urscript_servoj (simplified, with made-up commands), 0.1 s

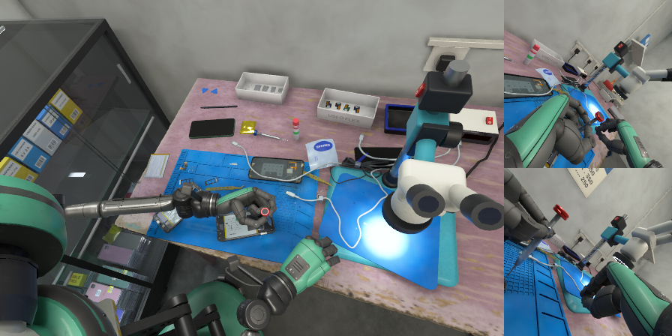R joints 24 21 -61 106 -42 -53 67, 494 46 50, 61 10 -79, 76 24 61, 0, tips 13 40 123, 21 48 125, 4 50 125, -12 51 122, -28 53 109. L joints -22 38 -7 118 135 -11 -23, 424 143 95, 34 -93 -13, -94 -35 1, 0, tips 18 -38 105, 19 -54 107, 7 -45 63, -10 -43 56, -22 -41 51. Torso joints 246. Camera 362 -77 694, 13 52 -84, 88 -45 -15
right: servoj([0.4181, 0.3616, -1.0733, 1.8464, -0.7282, -0.9292, 1.1704])
right: rq_move(255)
right: set_thumb([0.013, 0.040, 0.123])
right: set_index([0.021, 0.048, 0.125])
right: set_middle([0.004, 0.050, 0.125])
right: set_ring([-0.012, 0.051, 0.122])
right: set_little([-0.028, 0.053, 0.109])
left: servoj([-0.3874, 0.6598, -0.1238, 2.0571, 2.3612, -0.1853, -0.3939])
left: rq_move(255)
left: set_thumb([0.018, -0.038, 0.105])
left: set_index([0.019, -0.054, 0.107])
left: set_middle([0.007, -0.045, 0.063])
left: set_ring([-0.010, -0.043, 0.056])
left: set_little([-0.022, -0.041, 0.051])
set_torso([0.246])

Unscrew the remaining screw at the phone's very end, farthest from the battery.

right: rq_move(254)
right: set_thumb([0.015, 0.042, 0.123])
right: set_index([0.022, 0.051, 0.125])
left: servoj([-0.3095, 0.7458, -0.1418, 1.9798, 2.3851, -0.3526, -0.3471])
left: set_thumb([0.020, -0.053, 0.097])
left: set_index([0.022, -0.040, 0.096])
left: set_ring([-0.011, -0.043, 0.056])
left: set_little([-0.021, -0.041, 0.052])
